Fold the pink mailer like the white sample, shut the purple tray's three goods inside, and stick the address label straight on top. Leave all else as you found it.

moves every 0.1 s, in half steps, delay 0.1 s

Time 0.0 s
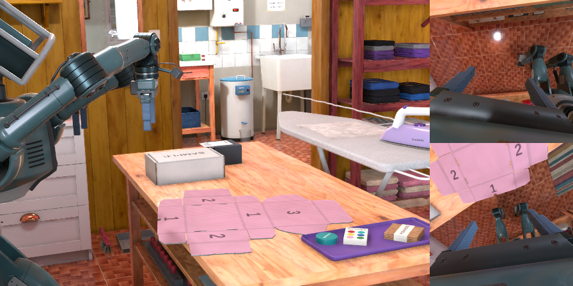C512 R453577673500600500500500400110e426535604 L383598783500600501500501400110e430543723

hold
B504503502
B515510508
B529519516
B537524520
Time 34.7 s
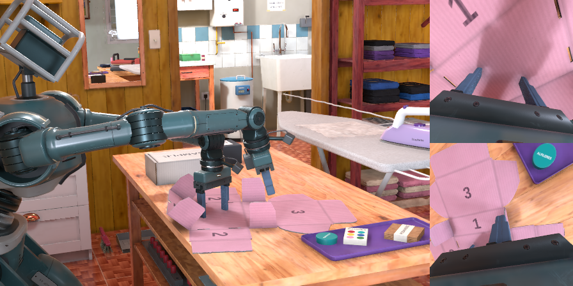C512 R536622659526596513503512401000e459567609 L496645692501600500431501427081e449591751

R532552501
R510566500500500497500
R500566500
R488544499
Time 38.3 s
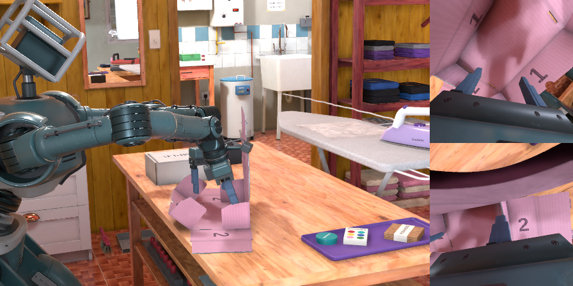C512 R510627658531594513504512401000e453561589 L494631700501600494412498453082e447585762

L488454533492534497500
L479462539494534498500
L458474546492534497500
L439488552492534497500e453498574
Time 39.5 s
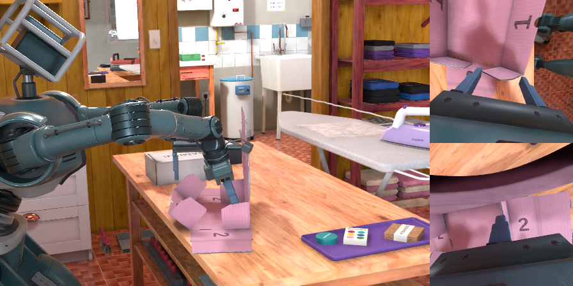C512 R510627658531594513504512401000e452560589 L480627718500598482400500500082e432585784

L551494498
L553502499
L553510499
L550516500
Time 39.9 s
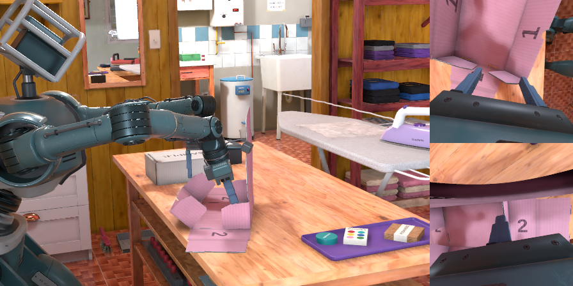C512 R510627659531594513504512401000e453560589 L491625718500598482400500500082e437584779

L533520499
L516518499
R501510498 L506514499
R501506498 L503512500
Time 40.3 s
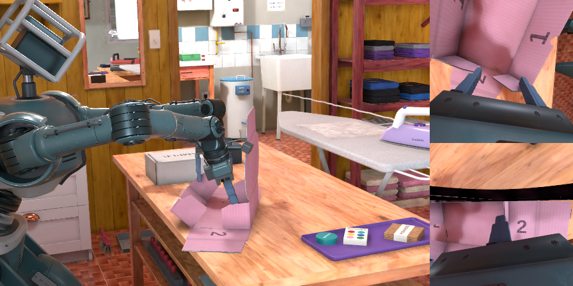C512 R510627659531594513504512401000e453560589 L497629718500598483400500500082e440586775

R501490498
R501472498
R500472500
hold
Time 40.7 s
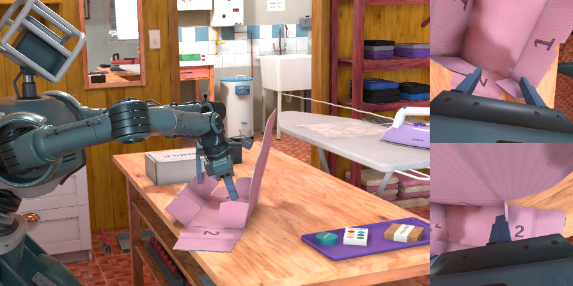C512 R510623658530594513504512401000e452559589 L497630718500598483400500500082e439586775

hold
hold
hold
hold
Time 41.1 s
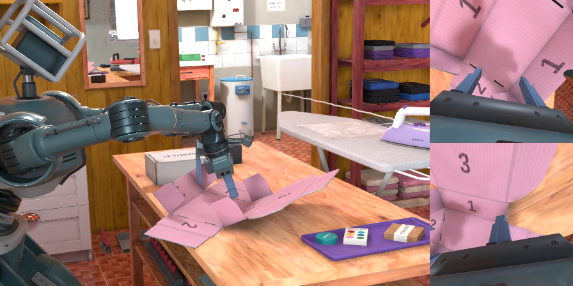C512 R510623658530594513504512401000e452558589 L497630718500598483400500500082e439586775

hold
hold
R500500500500500500540 L514520491506510502500
R500500500500500500540 L529538481510518503500
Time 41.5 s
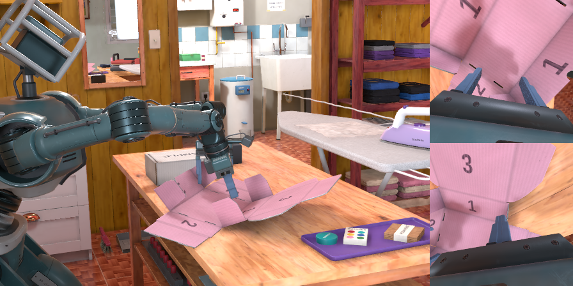C512 R510623658530594513504512401000e452558589 L497630718500599483400500500082e439586775

R501502498500500500540 L531544475510522503500
R500498500500500500540 L527540480509520502500
R500480500500500500533 L518536486506516499500
R498464503500504500500 L512534491501514498500
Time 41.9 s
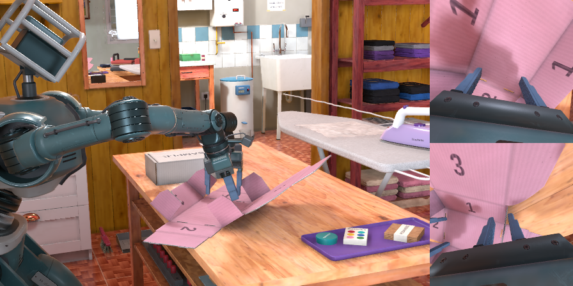C512 R509622658530594513504512401034e452558589 L504639714496599491401497515082e445588765

R485466517505516504500 L508530496501514498500
R469478532508530509500 L505530496501514498500
R456490542512542511500 L505532496501514498500
R449496552513548512500 L505530496500514497500
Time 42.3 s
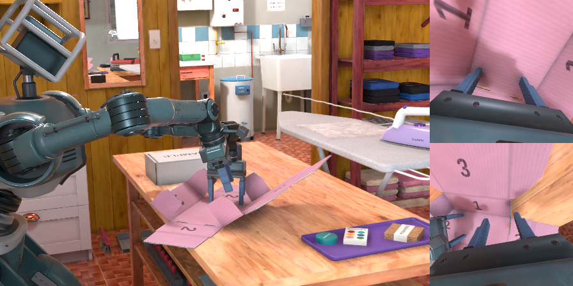C512 R505616662529595512488516402053e451555591 L505645713496600492403499525082e446591761

R447500555515550513500 L502530497
R450502555514552515500e502480534
R452504554515552516500 L500528500500502503500
R454506556517552515500
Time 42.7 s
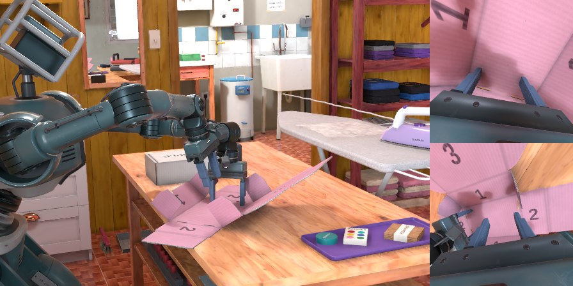C512 R494616674524596512453523415053e452552597 L506645712498600492404500530082e446591760

R457508555517552515500 L497528500
R461510556518550516500
R464512555518550516500 L497528500
R467516555518550516500
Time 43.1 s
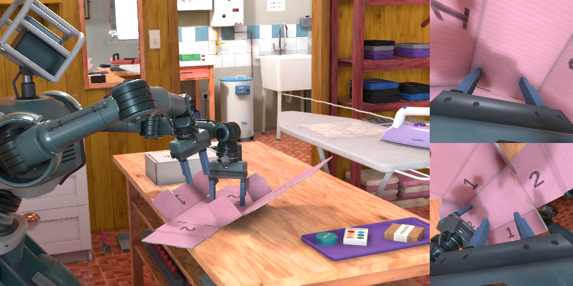C512 R484617685519597517423525441053e453550604 L506645712498600492405500530082e447591760

R468518556518550516500
R470518555520550517500e503498532
R470518555520550517500
R470518555521550515500
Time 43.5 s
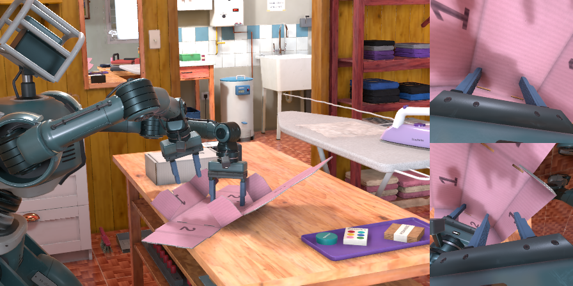C512 R476620697515596523405520476053e454550611 L506645712498600492405500530082e447591760

R471520556519550514500
R472520554518550516500
R475522551518546516500
R482528544515540513500
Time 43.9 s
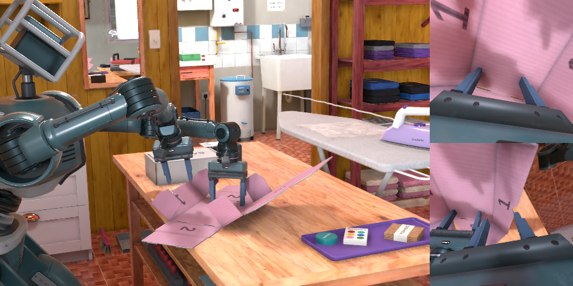C512 R470624708514594531401510514053e455550618 L506645712498600492405500530082e447591760

R493542532510530510500
R502554521507522508500
R507560515504516505500
R508558513502512504500
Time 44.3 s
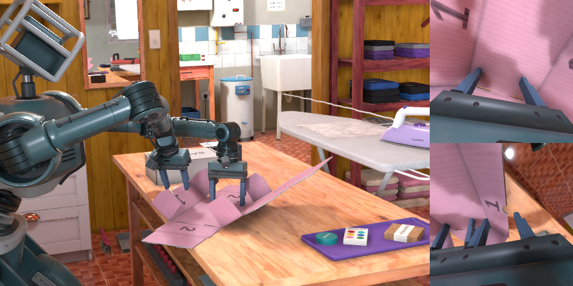C512 R468633714515593535406502534053e456554625 L506645712498600492405500530082e447591760

R507540508500508503500
hold
hold
hold
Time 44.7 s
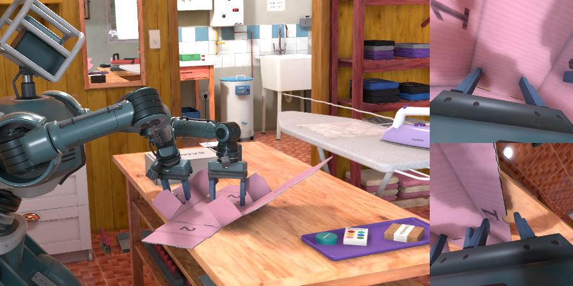C512 R468640716515593534408501539053e457558628 L506645712498600492405500530082e447591760

hold
R504502501
R506502499
R506504499
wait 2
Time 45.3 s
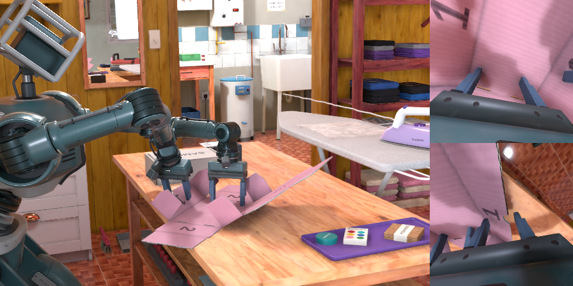C512 R469640715515593534408501539053e457558628 L506645712498600492405500530082e447591760

hold
R513496500502504501460
R524490498502508501460
R533484492500506500460
R538480489498502499460
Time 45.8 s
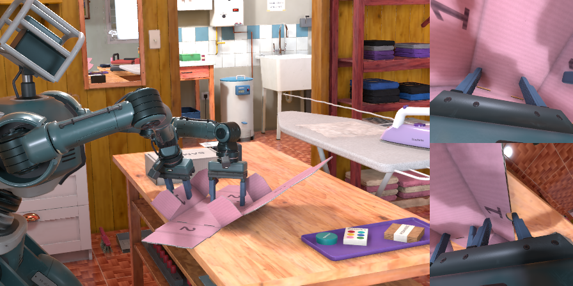C512 R471638715515593535409500541041e457558627 L506645712498600492405500530082e447591760

R539482484
R536486485
R527494490
R512498497
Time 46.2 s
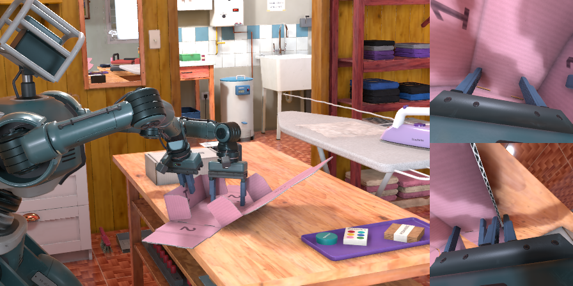C512 R477634713517593534409501542011e457557624 L506645712498600492405500530082e447591760

hold
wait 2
L496516502
R502500501 L496500499
R499498494500494503500e500498490 L496482499499496502500
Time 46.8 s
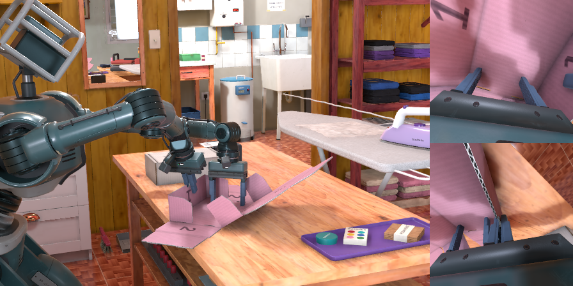C512 R479634712517593533409501542003e457558624 L506645712498600492405500530082e447591760

R496500485500488503500e501500478 L496462495499492502500
R490502473500482503500 L499442492499486502500e503468500
R488504466502476501500 L500434487499482502500e506462495
R489504462502474501500 L501430488498482499500
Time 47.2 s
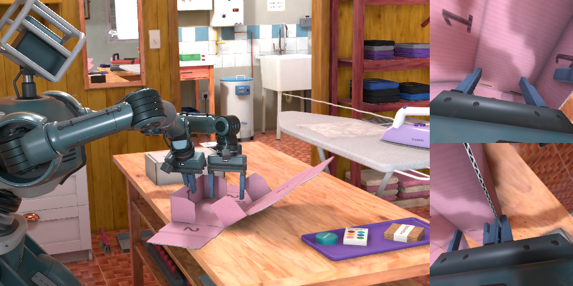C512 R479633709514593535406501535003e457557620 L506638711497600492403499525082e447588760

R489504462502474501500 L501432488498482499500
R491500461502474501500 L505438494497480500500
R491502461502474501500 L511450498496480502500
R491502461500474503500 L521468508494480501500
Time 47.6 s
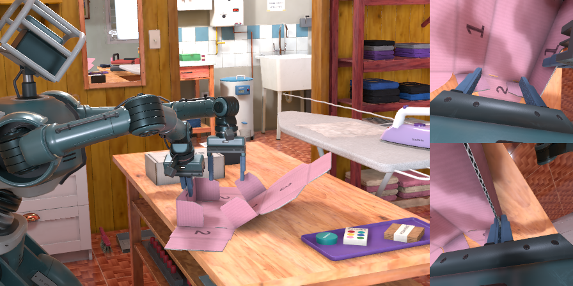C512 R477634702508593537402501519003e458560610 L506625709499600490401500513082e448581759

R491502461500474503500 L527482517494478501500
R495502459500474500500 L530494527493478500500
R496502462500476500500 L529502531494480498500
R498502476500486503500 L524518528496488499500
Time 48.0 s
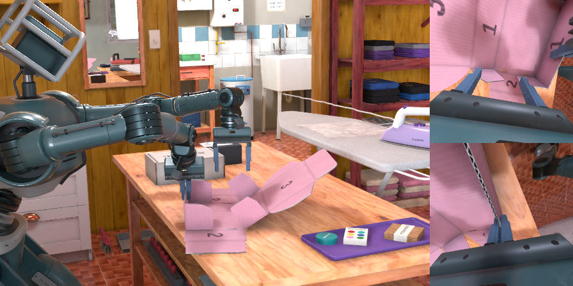C512 R475634692500593537400501497003e457563601 L511619712500599485400500496082e448579759

L517530517
L510540507498500499500
R500502500500500500500 L503540502
L500526500
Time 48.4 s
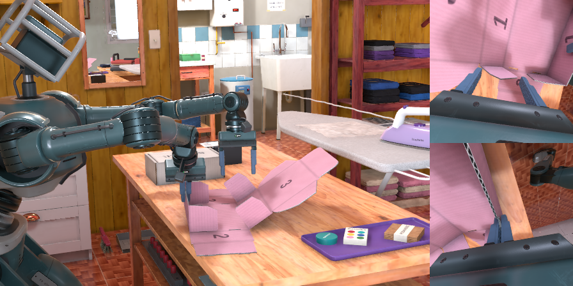C512 R475634689497593537400500490003e457564598 L515623716502599483400500490082e448582759

hold
hold
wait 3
R497500500
hold
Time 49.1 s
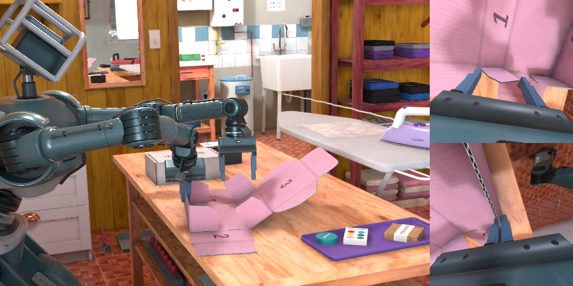C512 R475634689497593537400501490003e457564598 L515627716502599483400500490082e447584760

R497500500
hold
hold
R500506500 L488502499
R500508500 L476500495
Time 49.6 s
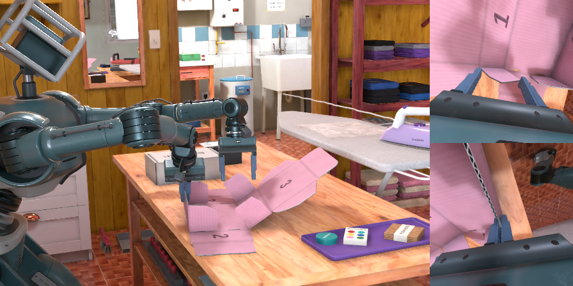C512 R475634689497593537400501490003e457564598 L515627716502599483400501490082e447584760

L469496495e491494526
L468492496e487496528
L467492498e488498526
L465496497
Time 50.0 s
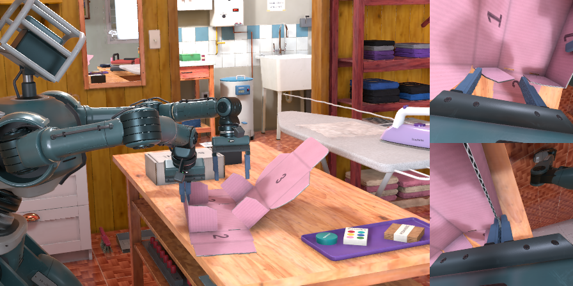C512 R475634689497593537400501490003e457564598 L509626715503599483400501490082e445583765

R500506500 L465498497
L464502498
L464506498
L465508497
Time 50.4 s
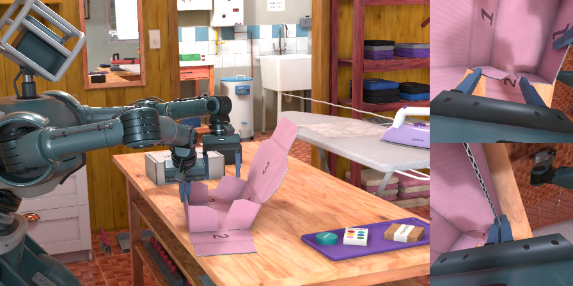C512 R475634689497593537401501490003e457564598 L502625715503599483400501490082e442584770

L467512498
L468516496
L477518498
L488520499
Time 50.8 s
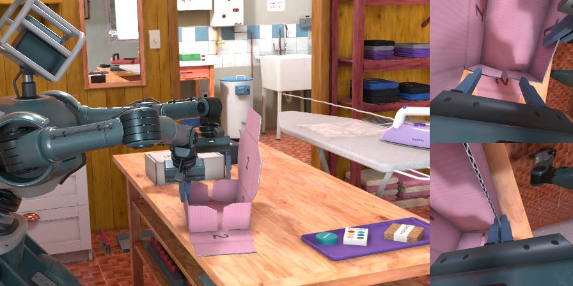C512 R475634689497593537401501490003e457564598 L495626714503599483400502490082e440585774

L496524499
L496530499
hold
hold
hold
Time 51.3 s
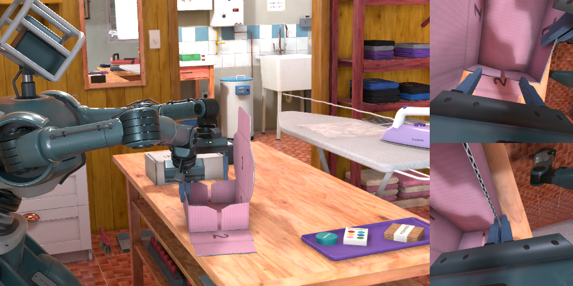C512 R474634689497593537401501490003e457564598 L494627714504598482401502490081e439586775

R502504501499500502540 L493530500502500504493
R502502501499500502540 L490530500
R502500501499502502540
R502490501500502500540
R502460494500500500540
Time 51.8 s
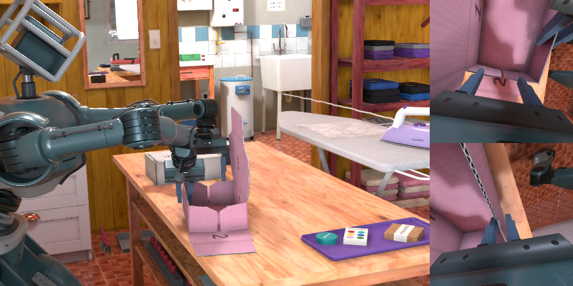C512 R474634689497593537400500490023e457564599 L493627714503598483401502490073e439586776

R505430484500496500538
R512434464498484496500
R523458442494470491500
R530482425492458487500e484498458
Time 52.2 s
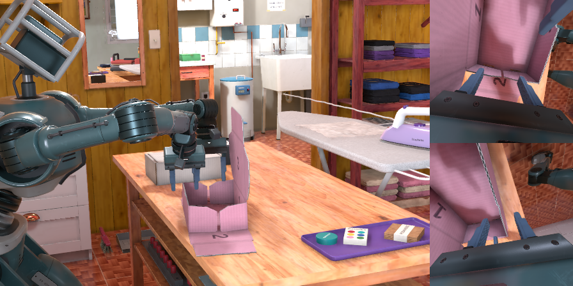C512 R475623685496593536401502486059e455560595 L493627714503598482401502490073e439586776

R533492418492452484500e482502454
R534498413492450484500e480506453
R535498412492450484500
R535500412492448484500
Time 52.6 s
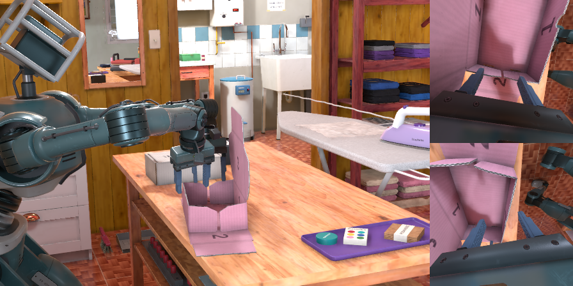C512 R482620669496595530412511454070e451561585 L493627714503598482401502490073e439586776

R535500416490448483500
R534508421491448486500
R531518424491448488500
R531530428490448490500
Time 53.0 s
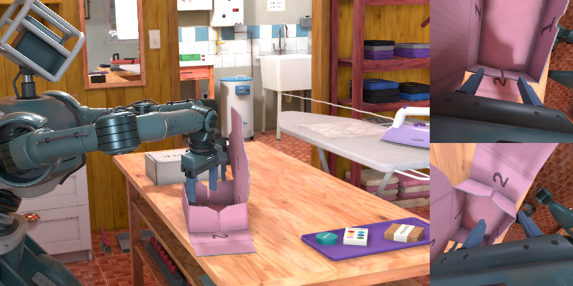C512 R489620651497597523436516425070e447563577 L493627714503598482401502490073e439586776

R530536433490448490500
R529538434490446490500e490514483
R527538433492446491500e492510487
R529538434492448491500
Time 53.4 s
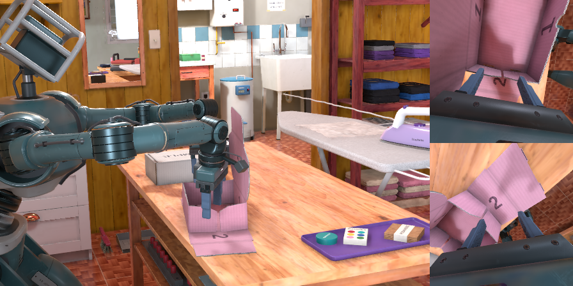C512 R495627636497599516470514406070e445567573 L493627714503598482401502490073e439586776

R529540437492450491500
R523546445493460492500
R515552456496474495500
R508546476497488498500
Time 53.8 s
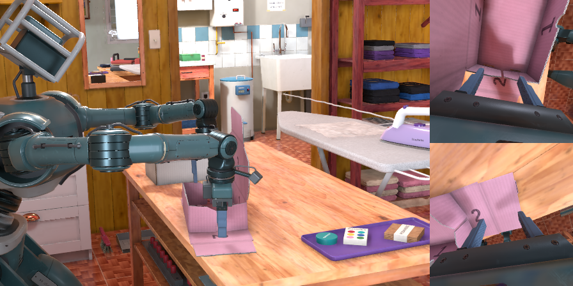C512 R501635623499600510505510401070e444571570 L493627714503598482401502490073e439586776

R505538494498496499500
R502532501
R500530500
R503520500
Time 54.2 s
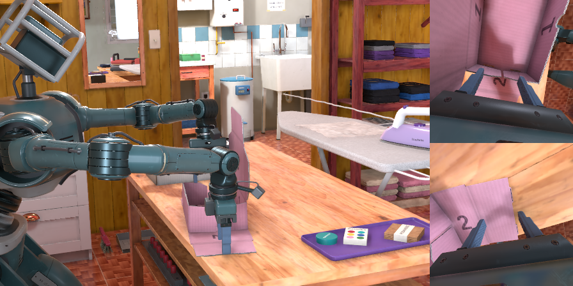C512 R501644620499600508511509401070e444575569 L493627714503598482401502490073e439586776

R502510501
hold
hold
R500506507 L497526500500500503505
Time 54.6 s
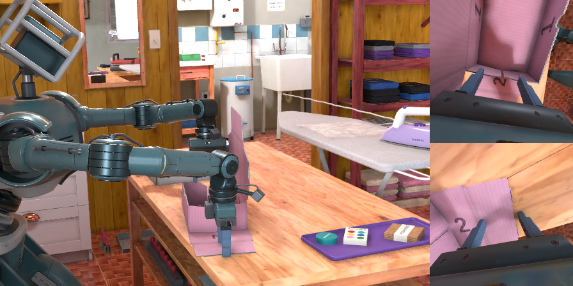C512 R501645620500600508510508401070e444575570 L493627714503598482401502490073e439586776

R498504513
R497502518
R496502519
R498496513
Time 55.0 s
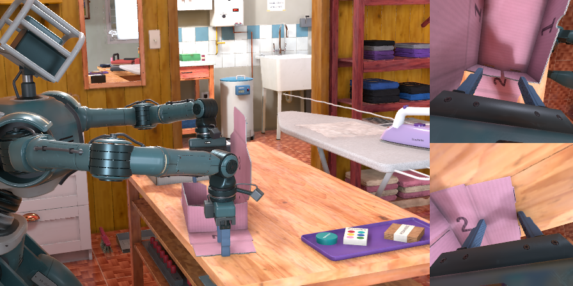C512 R501645621500600507511507401070e444575570 L493627714504598482401502490078e439586776

R500488510
R502476511
R500470513
R500464517
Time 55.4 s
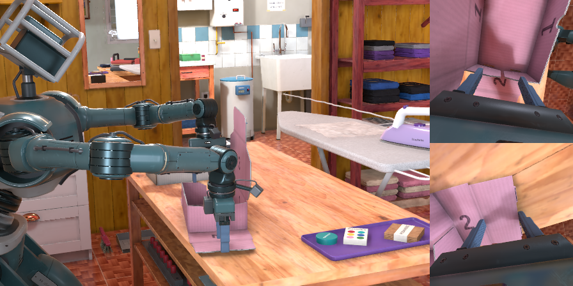C512 R501642622499600507510507401071e444574570 L493627714504598482401502490078e439586776

R499460524
R499458532
R500460537e508474516
R498466543e508480516
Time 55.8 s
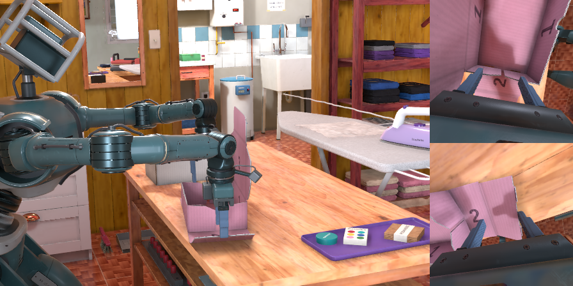C512 R500634625500600507510507401071e445571571 L493627714504598482401502490078e439586776

R497470548e512482521
R498476543
R498482536
R501498508
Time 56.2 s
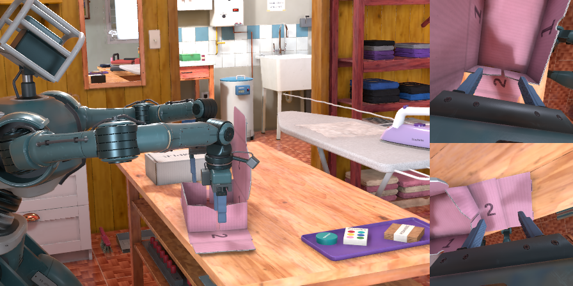C512 R499627635499600508511508401070e447567576 L493627714504598482401502490078e439586776

R504512478
R507522460 L497528500
R508524456 L496528499
R516516437
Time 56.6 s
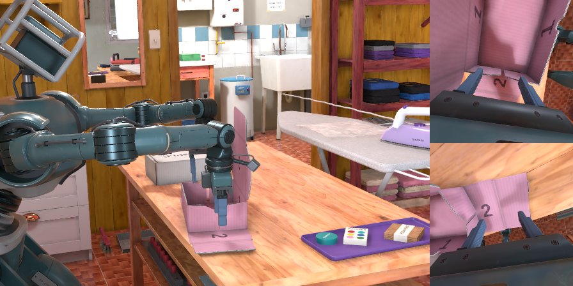C512 R500630630499600509511509401070e446568574 L493627714504598482401502490078e439586776

R526504417497498500500
R533500405
R533502405496500499500
R527510416
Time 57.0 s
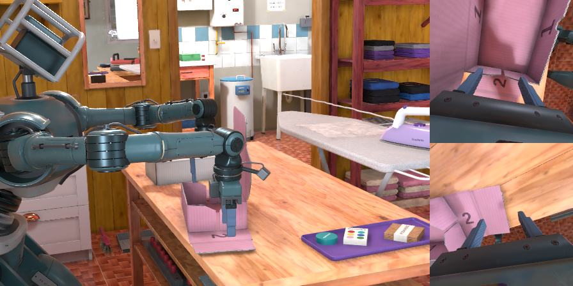C512 R505631613499600507511507401070e443570569 L493627714504598482401502490078e439586776

R523520435496500499500
R514540468e503512500
R506552499500500500500e505514504
R499534524506500499500e503512502
